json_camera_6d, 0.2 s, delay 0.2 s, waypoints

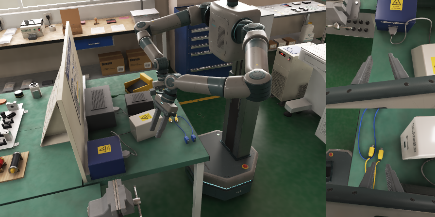R 24 -7 1561, 14 96 26, -96 19 -19, 30. L -36 109 1226, -33 87 36, -50 -48 72, 49. Base. Camera 968, -4 -82 -58
{"right": {"position": [0.024, -0.007, 1.561], "rotation": [0.233, 0.224, -0.946, -0.963, 0.189, -0.192], "gripper": 0.030}, "left": {"position": [-0.036, 0.109, 1.226], "rotation": [-0.802, -0.059, -0.595, -0.499, -0.481, 0.721], "gripper": 0.049}, "base": [0.000, 0.000, 0.000]}

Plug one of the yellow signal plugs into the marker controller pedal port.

{"right": {"position": [0.035, 0.026, 1.547], "rotation": [0.231, 0.226, -0.946, -0.964, 0.188, -0.191], "gripper": 0.027}, "left": {"position": [-0.037, 0.109, 1.227], "rotation": [-0.803, -0.066, -0.593, -0.492, -0.489, 0.721], "gripper": 0.049}, "base": [0.000, 0.000, 0.000]}
